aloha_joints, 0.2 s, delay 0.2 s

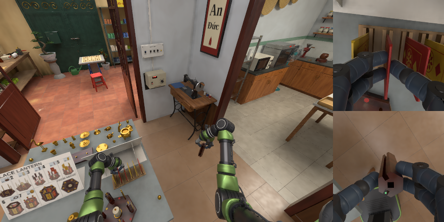R joints 17 25 92 43 -106 96, 626 -309 1135, 17 -3 -98, -18 -98 0, 19, tips 0 -18 145, 12 17 146, -12 20 146. L joints 14 21 63 40 -74 86, 629 285 930, 13 6 -99, 36 -93 -1, 0, tips 0 8 145, 12 -8 146, -12 -8 147. Torso joints 822. Base. Head -6 38. Camera 122 -10 1841, 78 -9 -62, -11 -99 0
[0.236, 0.364, 1.100, 0.700, -1.297, 1.509, 0.00, 0.000, 0.008, 0.145, 0.012, -0.008, 0.146, -0.012, -0.008, 0.147, 0.298, 0.429, 1.601, 0.750, -1.858, 1.673, 0.15, 0.000, -0.018, 0.145, 0.012, 0.017, 0.146, -0.012, 0.020, 0.146, 0.822, 0.000, 0.000, 0.000, -0.110, 0.660]

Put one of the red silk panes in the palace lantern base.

[0.236, 0.347, 1.222, 0.685, -1.377, 1.577, 0.00, 0.000, -0.008, 0.137, 0.012, 0.003, 0.141, -0.012, 0.006, 0.141, 0.298, 0.428, 1.603, 0.751, -1.858, 1.673, 0.03, 0.000, -0.010, 0.143, 0.012, 0.013, 0.145, -0.012, 0.011, 0.143, 0.822, 0.000, 0.000, 0.000, -0.110, 0.660]
